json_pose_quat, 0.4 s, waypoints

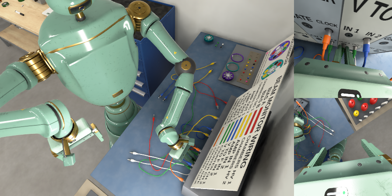R 417 -224 406, 0 0 -100, 0 -100 0, 110. L 591 121 69, 62 25 -74, 37 -93 -1, 11. Base. Camera 749 -115 993, -52 23 -82, 55 83 -11
{"right": {"position": [0.417, -0.224, 0.406], "rotation": [0.000, -1.000, 0.000, 0.000], "gripper": 0.110}, "left": {"position": [0.591, 0.121, 0.069], "rotation": [0.071, -0.917, -0.176, -0.350], "gripper": 0.011}, "base": [0.000, 0.000, 0.000]}

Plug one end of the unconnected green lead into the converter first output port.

{"right": {"position": [0.419, -0.223, 0.405]}, "left": {"position": [0.598, 0.125, 0.068], "rotation": [0.072, -0.915, -0.176, -0.357], "gripper": 0.000}}
